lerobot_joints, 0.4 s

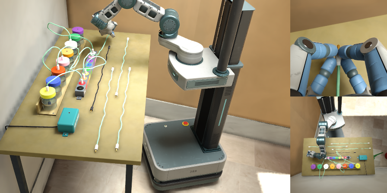R joints 56 -39 56 87 64 30 -159, 427 -500 73, -39 -69 -60, -40 72 -57, 15, tips 0 -15 155, 12 0 153, 0 18 156, -18 0 156. Torso joints 581. Base. Camera 734 1453 1049, -23 -76 -61, -97 24 6
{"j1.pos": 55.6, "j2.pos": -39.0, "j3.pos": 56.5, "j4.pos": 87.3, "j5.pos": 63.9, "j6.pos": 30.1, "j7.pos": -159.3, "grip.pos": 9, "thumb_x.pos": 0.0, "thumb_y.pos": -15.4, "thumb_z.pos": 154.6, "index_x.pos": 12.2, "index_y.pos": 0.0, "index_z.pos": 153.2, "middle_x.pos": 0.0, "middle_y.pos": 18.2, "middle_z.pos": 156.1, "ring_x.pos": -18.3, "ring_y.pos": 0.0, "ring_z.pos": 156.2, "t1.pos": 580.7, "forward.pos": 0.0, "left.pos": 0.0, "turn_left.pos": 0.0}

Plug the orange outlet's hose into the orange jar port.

{"j1.pos": 55.0, "j2.pos": -40.4, "j3.pos": 55.2, "j4.pos": 89.8, "j5.pos": 64.0, "j6.pos": 31.0, "j7.pos": -157.2, "grip.pos": 0, "thumb_x.pos": 0.0, "thumb_y.pos": -15.2, "thumb_z.pos": 154.5, "index_x.pos": 11.8, "index_y.pos": 0.0, "index_z.pos": 153.4, "middle_x.pos": 0.0, "middle_y.pos": 11.1, "middle_z.pos": 153.5, "ring_x.pos": -11.1, "ring_y.pos": 0.0, "ring_z.pos": 153.7, "t1.pos": 580.8, "forward.pos": 0.0, "left.pos": 0.0, "turn_left.pos": 0.0}
